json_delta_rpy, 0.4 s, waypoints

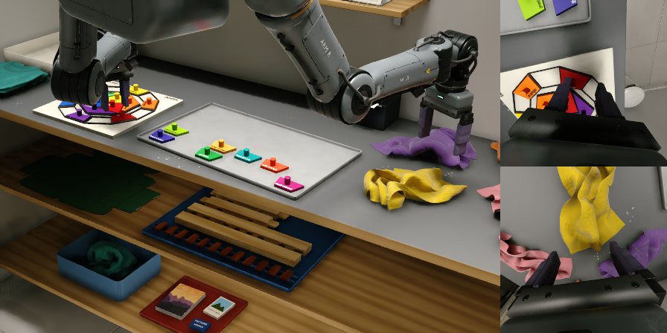R 607 -236 124, 0 0 -100, 15 99 0, 94. L 233 520 67, 0 0 -100, -99 12 0, 47. Base. Camera -629 -980 768, 59 66 -46, 75 -66 2

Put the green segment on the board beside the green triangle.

{"right": {"position": {"x": 0.1, "y": 0.1, "z": 0.0}}, "left": {"position": {"x": 59.3, "y": -153.0, "z": 0.6}, "rotation": {"roll": -0.1, "pitch": 0.0, "yaw": -27.7}}, "base": {"forward": -0.2, "left": 0.0, "turn_left": 0.0}}
